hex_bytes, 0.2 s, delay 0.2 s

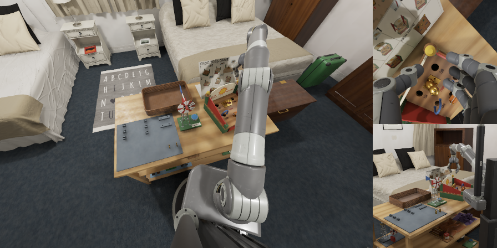R 400 580 764, 12 99 13, 81 -2 -58, 49, tips 0 -34 176, 30 29 177, 0 39 178, -30 29 177. Camera 838, 0 85 53, 100 0 0

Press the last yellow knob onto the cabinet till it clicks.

69F8A06EC81F75480242D8007C480180083E80280081880980083D7FF
